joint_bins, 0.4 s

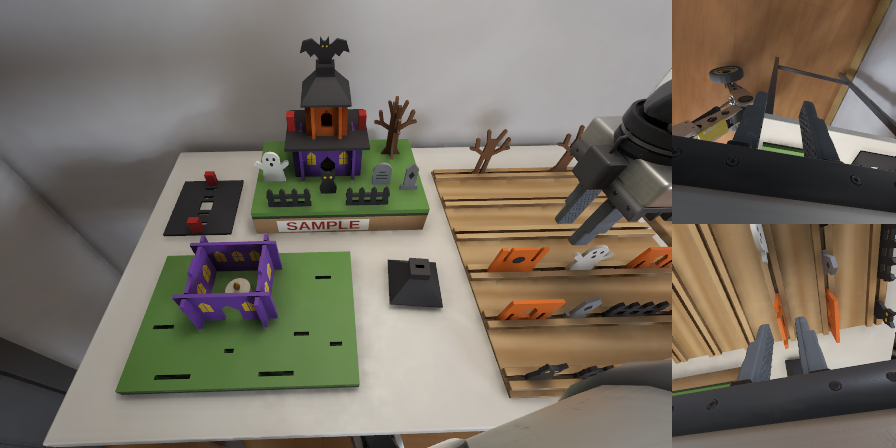R joints 89 102 -84 133 -86 94 -44, 263 -385 136, 0 0 -100, -96 26 0, 24. L joints 117 89 -106 118 95 -99 -76, 331 401 166, 0 0 -100, 97 -26 0, 34. Torso joints 348. Base. Head -17 50. Camera 113 -22 436, 61 -19 -77, -29 -96 0

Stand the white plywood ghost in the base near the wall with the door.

127 154 107 95 114 111 68 56 128 128 128 128 128 128 128 79 129 128 128 128 128 128
